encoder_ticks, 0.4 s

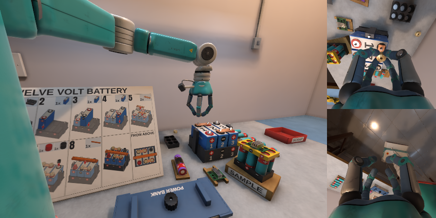R joints 98 97 -80 122 112 -91 -100, 350 -375 283, 0 0 -100, -82 58 0, 31, tips 0 -23 124, 22 0 123, 0 22 123, -22 0 123. L joints 90 56 -88 82 -79 79 157, 541 273 157, 1 0 -100, -42 91 0, 16, tips 0 14 123, 15 0 122, 0 -15 122, -15 0 122. Torso joints 440. Base. Head 46 14. Camera 142 67 283, 67 70 -25, 72 -70 0
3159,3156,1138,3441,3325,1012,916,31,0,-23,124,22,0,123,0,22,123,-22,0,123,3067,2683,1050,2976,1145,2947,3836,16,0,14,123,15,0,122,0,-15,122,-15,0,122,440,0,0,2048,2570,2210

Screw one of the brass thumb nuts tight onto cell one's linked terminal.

3159,3156,1138,3441,3325,1012,916,31,0,-23,124,22,0,123,0,22,123,-22,0,123,3048,2673,1045,2967,1133,2928,3833,2,0,2,116,-3,0,112,0,5,111,4,0,112,440,0,0,2048,2569,2210
